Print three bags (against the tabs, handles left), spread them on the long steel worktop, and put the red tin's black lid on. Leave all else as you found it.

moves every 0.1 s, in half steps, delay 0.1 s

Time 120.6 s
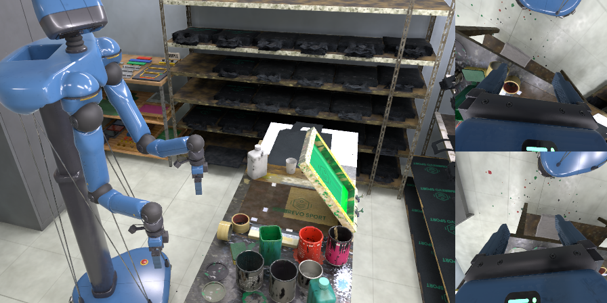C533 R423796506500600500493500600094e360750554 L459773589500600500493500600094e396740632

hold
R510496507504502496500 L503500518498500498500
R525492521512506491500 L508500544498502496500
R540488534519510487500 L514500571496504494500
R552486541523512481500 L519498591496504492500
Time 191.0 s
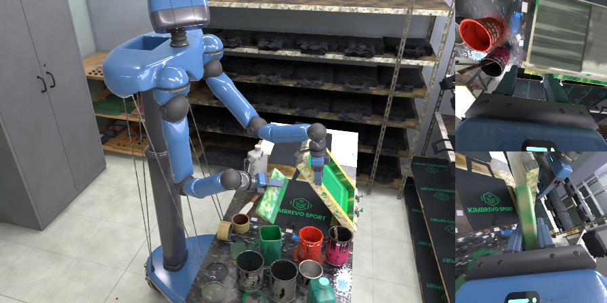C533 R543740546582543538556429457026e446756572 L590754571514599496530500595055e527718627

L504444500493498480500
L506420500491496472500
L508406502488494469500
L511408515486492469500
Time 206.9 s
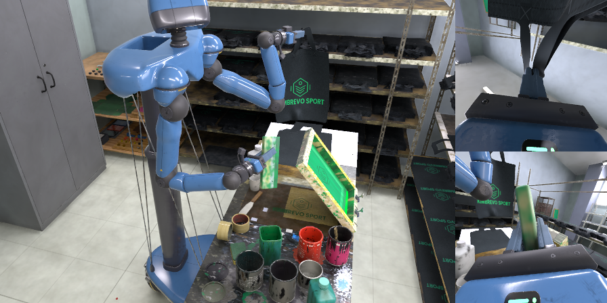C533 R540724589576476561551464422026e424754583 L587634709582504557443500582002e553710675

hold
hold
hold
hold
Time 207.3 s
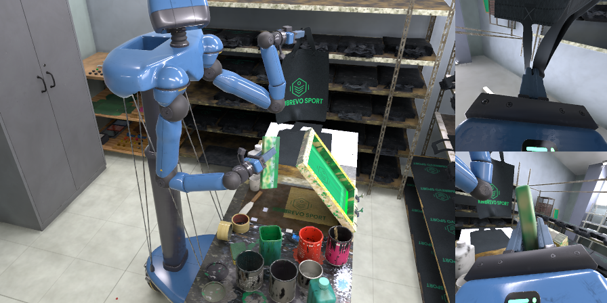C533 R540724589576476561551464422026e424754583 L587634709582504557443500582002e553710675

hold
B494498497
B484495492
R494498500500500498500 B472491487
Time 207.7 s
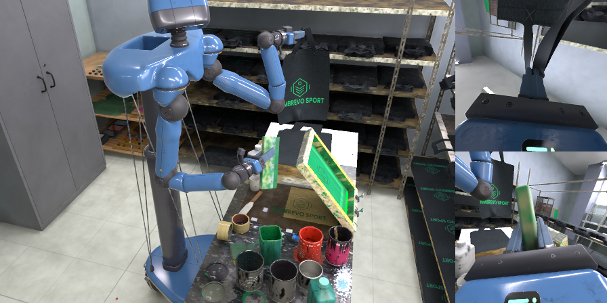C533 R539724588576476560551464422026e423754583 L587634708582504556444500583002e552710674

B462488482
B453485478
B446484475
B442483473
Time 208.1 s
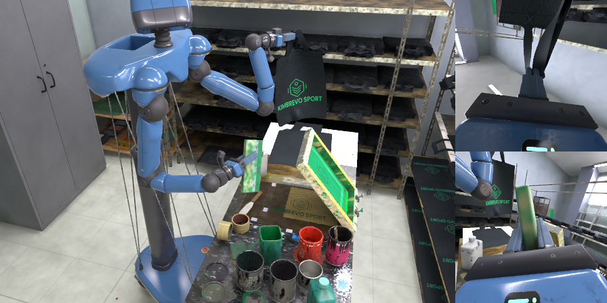C533 R517724582579476556546463419026e404754584 L571634699586504551448500586002e537710668

B440482472
B441482472
B443483473
B448484474
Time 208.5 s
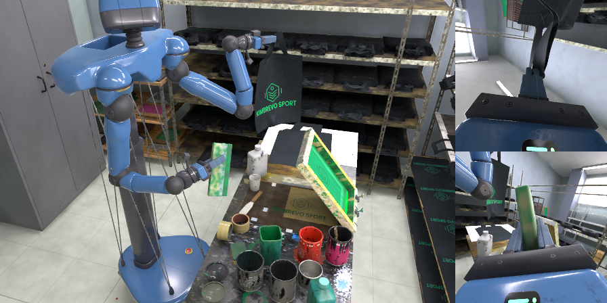C533 R484724576584476549538463415026e372754588 L548633688590504544456500590002e512710660

B454486478
B462488482
B472491487
B484495492
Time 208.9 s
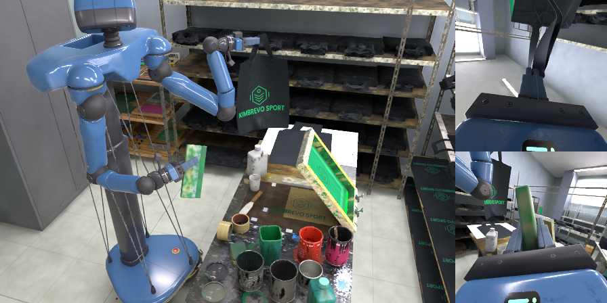C533 R459723574587475543533463413026e347754593 L529633681592503538462500593002e492710655

B495498496
B502497494
B506493486
B508487475
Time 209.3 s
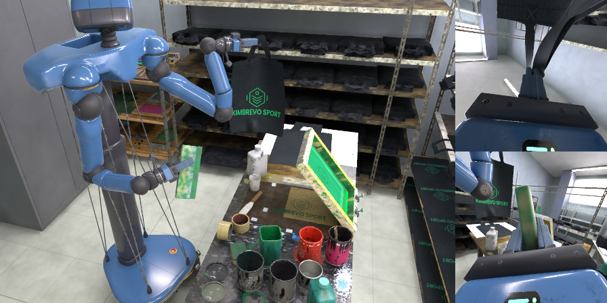C533 R456724572588476541531463412026e341754594 L530634678593504536464500593002e488710653

B510482466
B512477458
B514473449
B517470442
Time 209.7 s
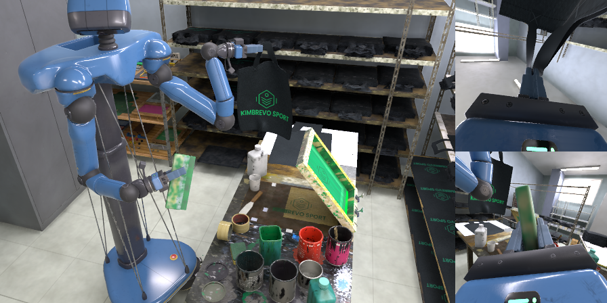C533 R447724552592476531521463409026e337754588 L532633649597504525475500597002e489710633

B519467436
B520464431
B521462427
B522460424
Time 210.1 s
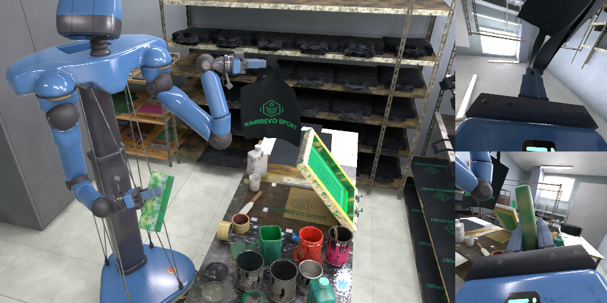C533 R428724520596476512502463407026e327754578 L531634597600504505495500600002e484710592

B523459422
B522459422
B522459422
B522460424
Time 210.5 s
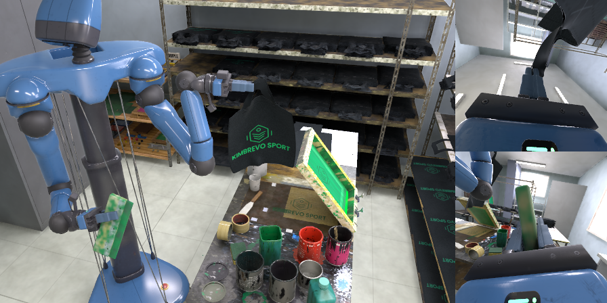C533 R395724488596476488479463409026e312754569 L514634538598504481519500598002e468710545

B521463428
B519465432
B518468437
B517471444
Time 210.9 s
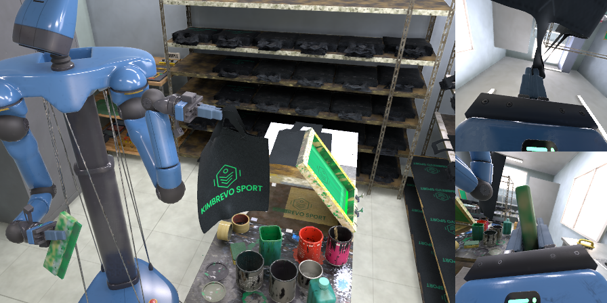C533 R360724466591476467460463416026e296754564 L487634489591504460540500591002e443710505

L500498506500502500500 B515475451
B513479459
B510484467
L506500506 B507488477
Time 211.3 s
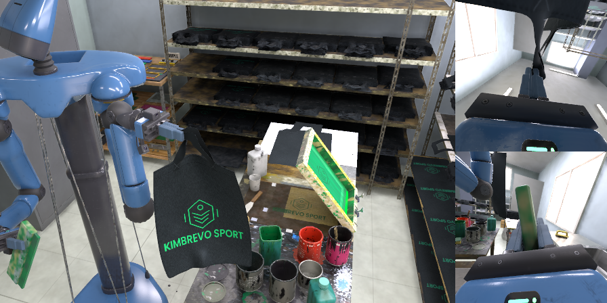C533 R334724457586476454448463423026e285754563 L463633461584504446554500584002e421710481

B504493487
B502498495
B502502495
R504498502500500500500 B504504490
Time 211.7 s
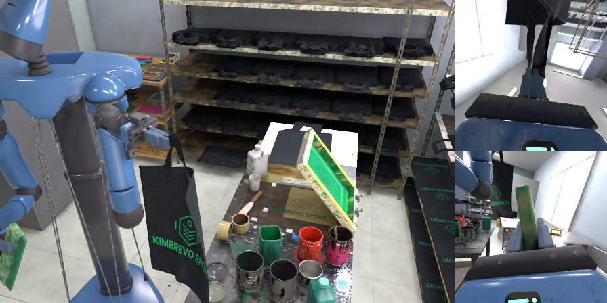C533 R328724455584475451445463425026e282754563 L457633455582504443557500582002e413710475

R502498500 B507507483
R500500496 B510509476
B513511469
B516512463
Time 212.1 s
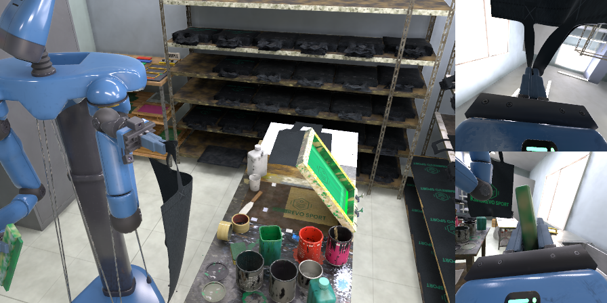C533 R325724453581475446441464428026e285754563 L454633445579504438562500579002e412710469

B518515458
B520517452
B522519447
B524520442
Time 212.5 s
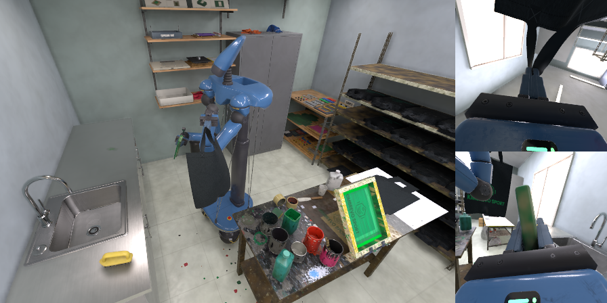C534 R408714590499475403407464510026e477744684 L471624478491504400600500491002e469700526

B526522437
B529523433
B530524429
B531525426
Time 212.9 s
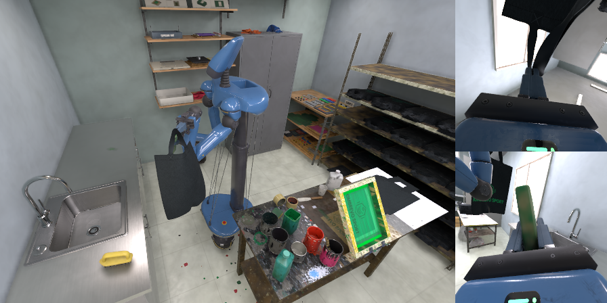C534 R395714596480475405411463529026e482744675 L435624473471504404596500471002e443700521

B532526424
B534527422
B535527419
B535528418
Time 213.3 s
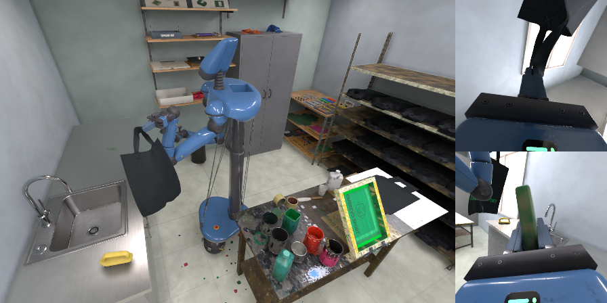C534 R381714606458475413421463549026e484744662 L390624477449504414586500449002e411700522

B535528418
B535528417
B535527418
B534527419
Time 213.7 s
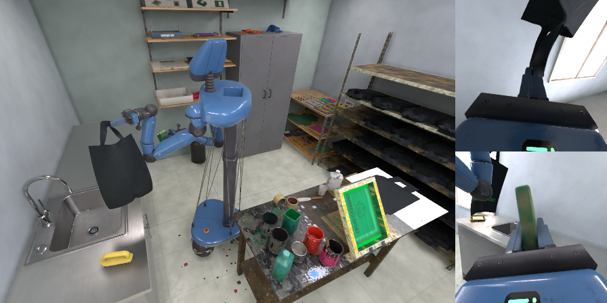C534 R369714620437476427436463568026e483744649 L345624494429504430570500429002e376700532

B534527421
B533527422
B532526425
B530525428
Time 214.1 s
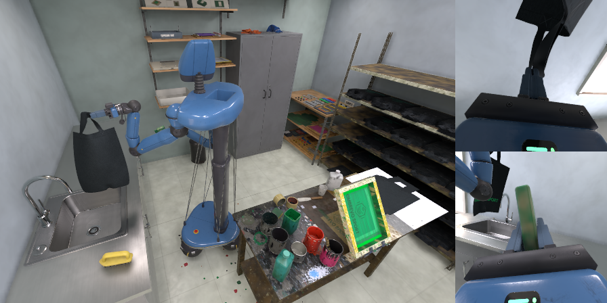C534 R362714637421476444454464581026e479744636 L307624520414504449551500414002e347700549

B529523432
B527522435
B525521440
B523519445
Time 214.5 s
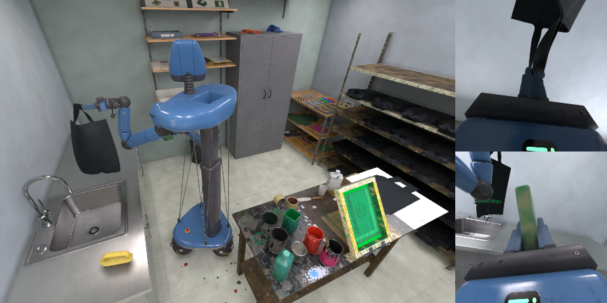C534 R358714652411476462472464589026e473744626 L281624549405504468532500405002e325700570

B521517450
B518516455
B516514461
B513512467
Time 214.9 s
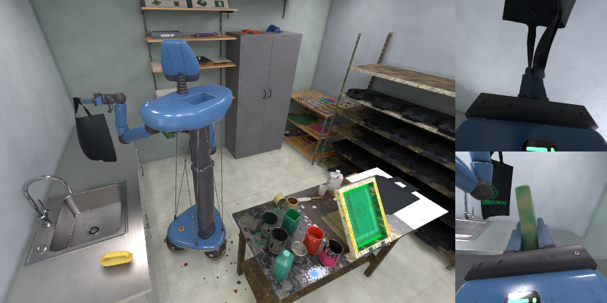C534 R358714663406476476486464592026e468744620 L266624573402504483517500402002e313700588

B511510473
B508508479
B506505486
B503502493
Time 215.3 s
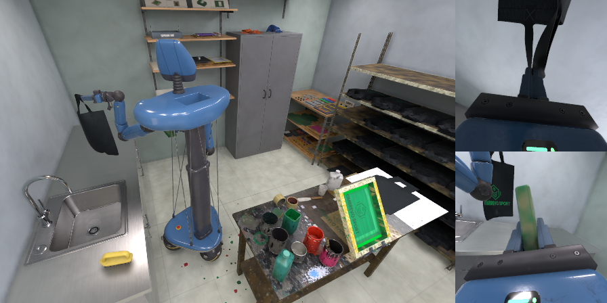C534 R359714669404476483493464593026e464744617 L260624586401504490510500400002e307700598

hold
hold
hold
hold
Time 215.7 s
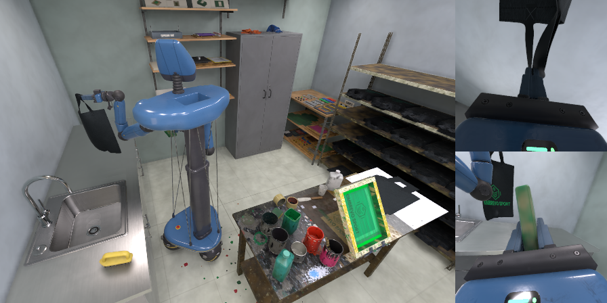C534 R359714669404475484494464593026e464744617 L260624587400504491509500400002e306700600

hold
hold
hold
hold
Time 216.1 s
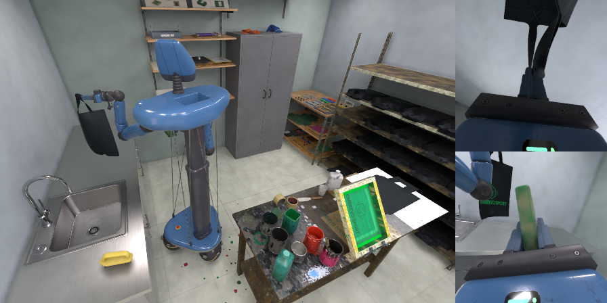C534 R359714669404476484494464593026e464744617 L260624587400504491509500400002e306700600

hold
hold
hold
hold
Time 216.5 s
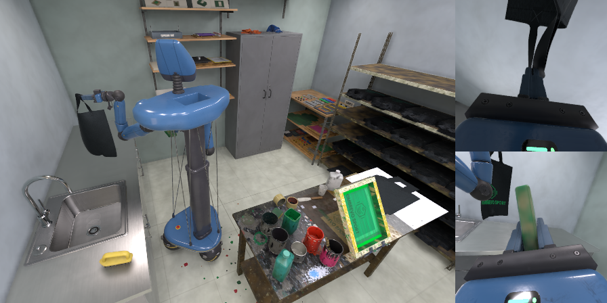C534 R359714669404475484494464593026e464744617 L260624587400504491509500400002e306700600

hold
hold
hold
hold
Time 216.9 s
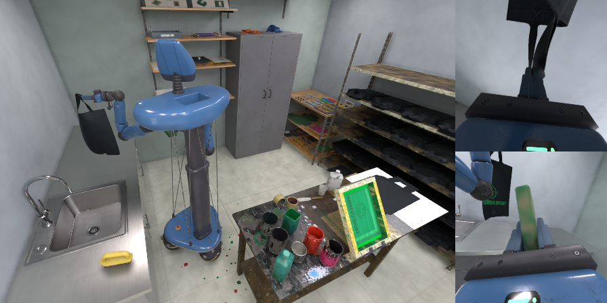C534 R359714669404476484494464593026e464744617 L260624587400504491509500400002e306700600

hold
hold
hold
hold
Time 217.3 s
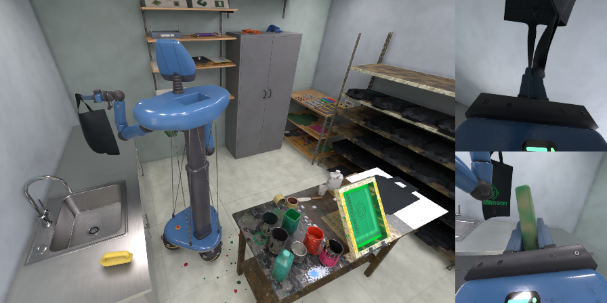C534 R359714669404475484494464593026e464744617 L260624587400504491509500400002e306700600

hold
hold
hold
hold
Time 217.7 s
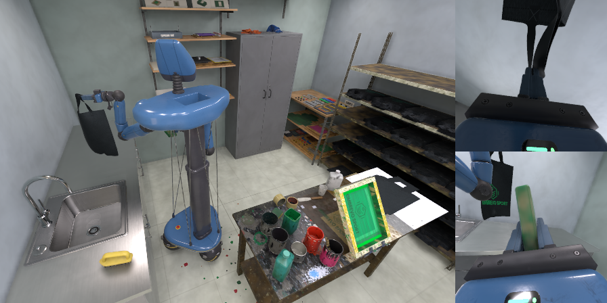C534 R359714669404475484494464593026e464744617 L260624587400504491509500400002e306700600

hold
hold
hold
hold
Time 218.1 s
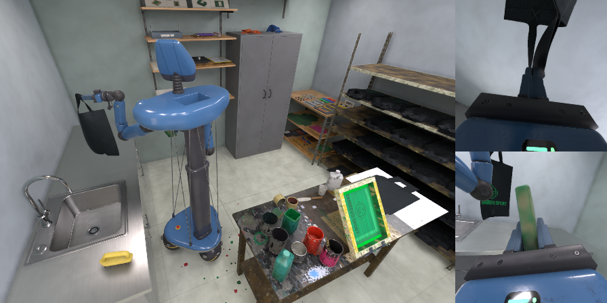C534 R359714669404475484494464593026e464744617 L260624587400504491509500400002e306700600

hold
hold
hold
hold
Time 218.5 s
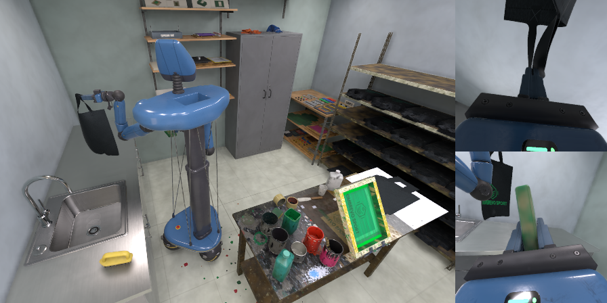C534 R359714669404475484494464593026e464744617 L260624587400504491509500400002e306700600

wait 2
L504500501
L523502516500498500500
L547502534500494500500
L570504550500492500500
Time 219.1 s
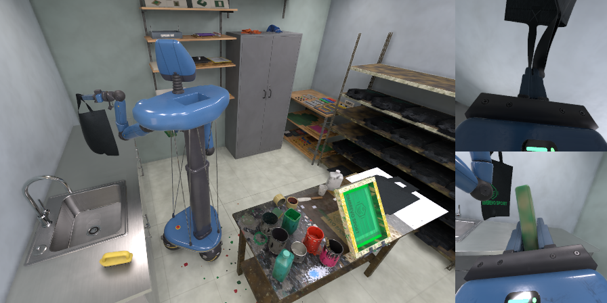C534 R359714669404476484494463593026e464744617 L262624588401504491509500400002e308700602

L583506560500490500500
L586506562500490500500
L587506561500488500500
L584510558500488500500
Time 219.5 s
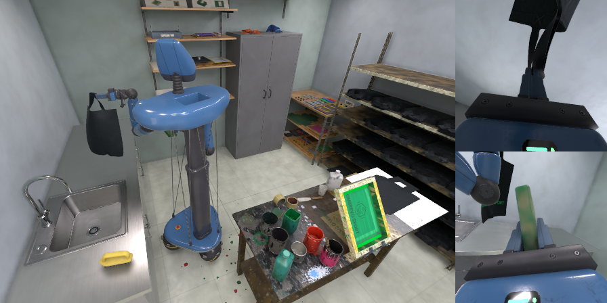C534 R359714669404475484494464593026e464744617 L279625601401504484516500401002e328702622

L582516557500490500500
L578532553499492502500
L571550548499492502500
L557572537500494500500
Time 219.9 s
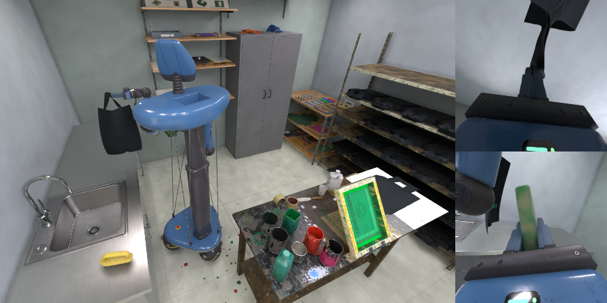C534 R359714669404475484494464593026e464744617 L297630613403504476524500403002e354708630

L542588525
L529596515
L523600510
L521604509
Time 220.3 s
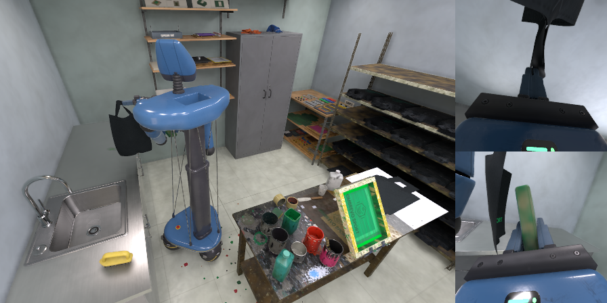C534 R359714669404475484494464593026e464744617 L308648620404503474526500404002e367724617

L521604509
L512602504
L497596498
L464582484501500496500
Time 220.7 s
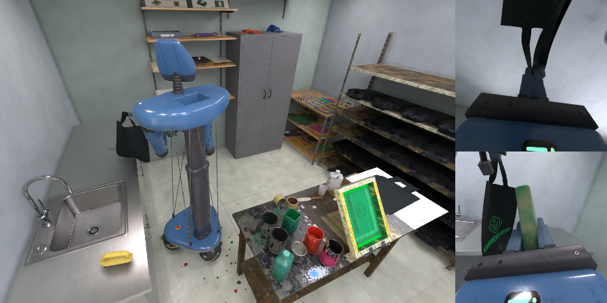C534 R359714669404475484494464593026e464744617 L312671622404503474526500404002e371738596

L432566470
L417554463502500494500
L413548462
L414546463501500496500
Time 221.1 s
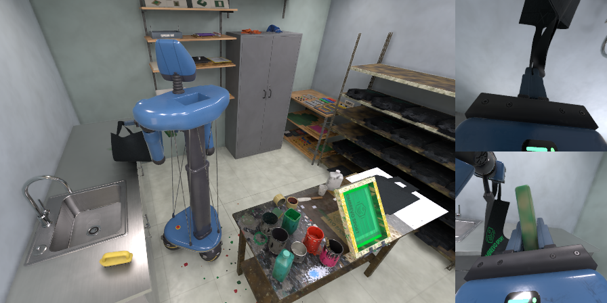C534 R359714669404476484494464593026e464744617 L299687616404506473527500404002e368743580

L416546462501502496500
L416546462502502497500
L414548463501502496500
L416552465502502494500
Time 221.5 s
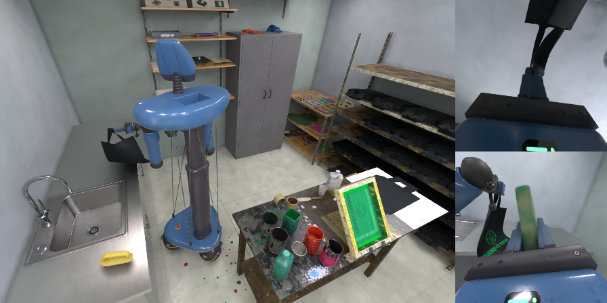C534 R359714669404475484494464593026e464744617 L280698608404509473527500404002e366745571

L417554466503500492500
L419558467502500491500
L422560467503502490500
L422562467503502487500
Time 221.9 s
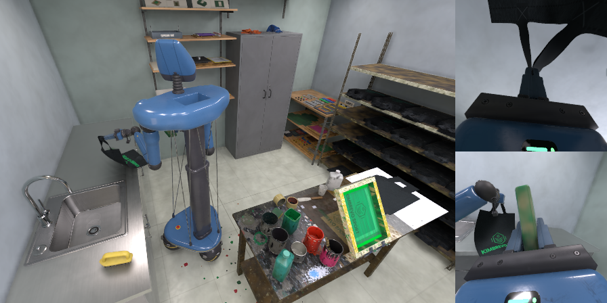C534 R359714669404476484494464593026e464744617 L262711600405515473527500404002e365745567

L422564467503500487500
L422564467504500488500
L422564467504502488500
L421562468503502487500
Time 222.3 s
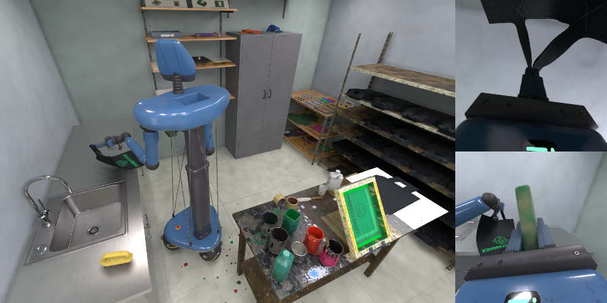C534 R359714669404476484494464593026e464744617 L245726592407525474527500404002e360745567

L421560468504502485500
L419556467504502485500
L417556466505500484500
L416554465504500482500
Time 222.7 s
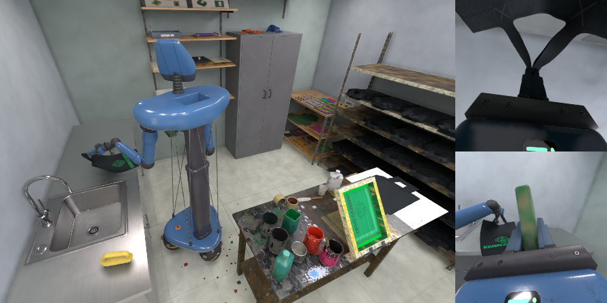C534 R359714669404476484494464593026e464744617 L227741585410535475527500404002e350743568

L416552465504502482500
L417552466505504484500
L421550468505504484500
L424546471504506485500
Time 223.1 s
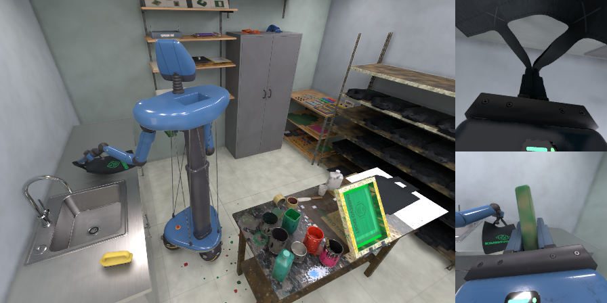C534 R359714669404476484494464593026e464744617 L209754577415548477527500404002e335737569

L428542472503510487500
L433540475501514488500
L436538478502516491500
L444532481502514491500
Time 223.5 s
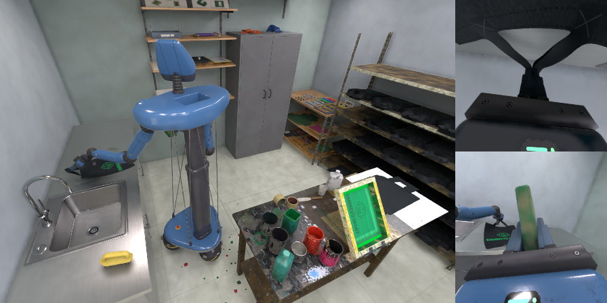C534 R359714669404476484494464593026e464744617 L194766570420558483521500402002e320728567

L455524483501512493500
L473510492
hold
hold
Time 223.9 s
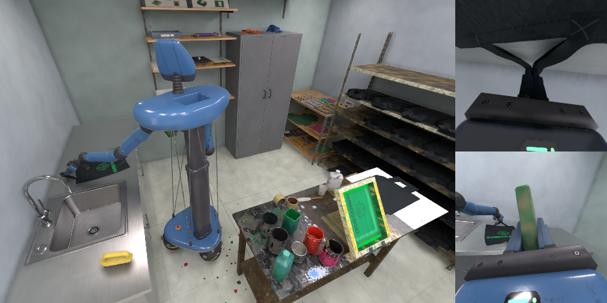C534 R359714669404476484494464593026e464744617 L185772567422562490513500401002e308719565

hold
hold
hold
L498498499500500500540
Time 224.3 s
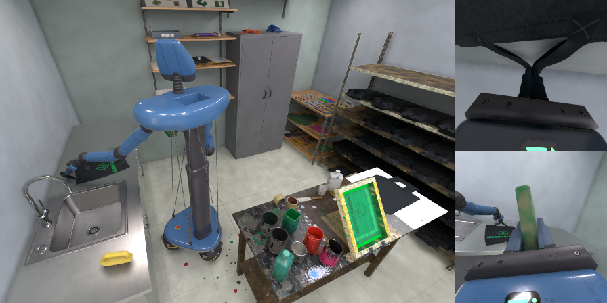C534 R359714669404475484494464593026e464744617 L185772567422561490513500401002e308718565

L498498499500500500540
L501498498500500500540
L503498500500500500540
L500500500500500500540
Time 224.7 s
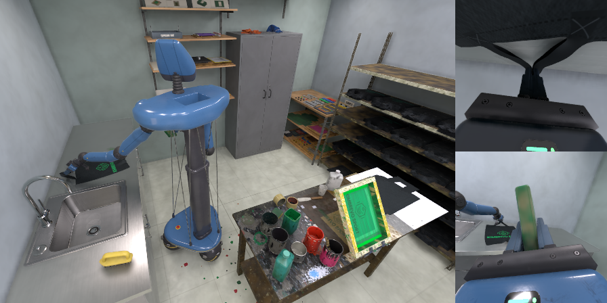C534 R359714669404476484494464593026e464744617 L185772567422561489513500401004e308718565

L500500500500500500540
L500500500500500500535
hold
L500498500
